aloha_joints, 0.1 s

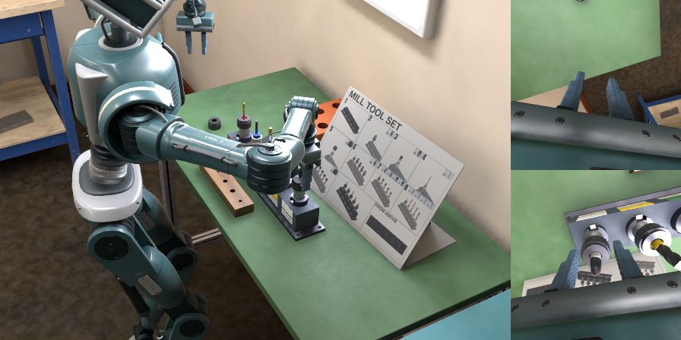R joints 93 46 -101 111 -91 81 -131, 425 -177 962, 0 0 -100, -27 96 0, 50. L joints 114 109 -103 128 -90 103 -88, 258 449 1027, -1 0 -100, -95 30 1, 34. Torso joints 433. Base. Camera 35 -1441 2014, 17 77 -61, 98 -21 0
[1.981, 1.899, -1.791, 2.230, -1.569, 1.791, -1.535, 0.31, 1.627, 0.797, -1.764, 1.932, -1.588, 1.410, -2.287, 0.46, 0.433, 0.000, 0.000, 0.000]

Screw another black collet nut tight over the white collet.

[1.981, 1.899, -1.791, 2.230, -1.569, 1.792, -1.535, 0.31, 1.623, 0.791, -1.759, 1.930, -1.592, 1.421, -2.562, 0.27, 0.433, 0.000, 0.000, 0.000]
